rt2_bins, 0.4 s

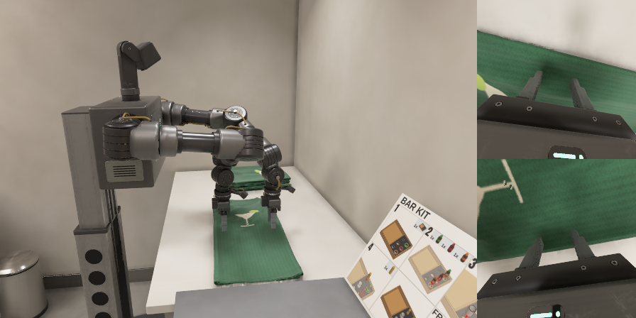R 366 -4 843, 0 -1 -100, 0 -100 1, 55. L 563 -4 842, 0 0 -100, -1 -100 0, 55. Base. Camera 314 -1234 1470, 9 96 -27, 100 -10 -2

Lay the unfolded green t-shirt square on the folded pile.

0 128 129 113 128 128 128 127 128 127 114 128 128 128 128 128 128 128
